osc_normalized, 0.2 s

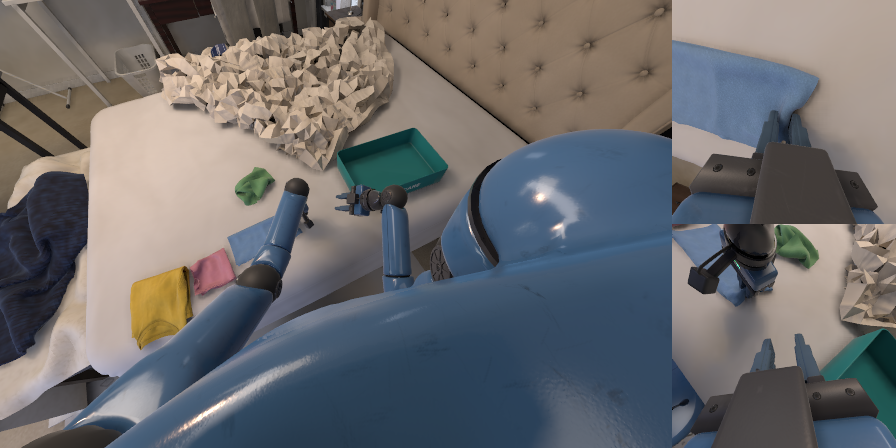R 481 -246 138, 62 44 -65, 77 -49 41, 31. L 552 -67 23, 11 22 -97, 3 -98 -21, 18. Base. Camera 87 -30 809, 42 -21 -88, -45 -89 0

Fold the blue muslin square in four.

[0.000, 0.000, 0.000, 0.000, 0.000, 0.000, 0.34, -0.002, 0.007, 0.000, 0.004, -0.004, -0.001, 0.67, 0.000, 0.000, 0.000]
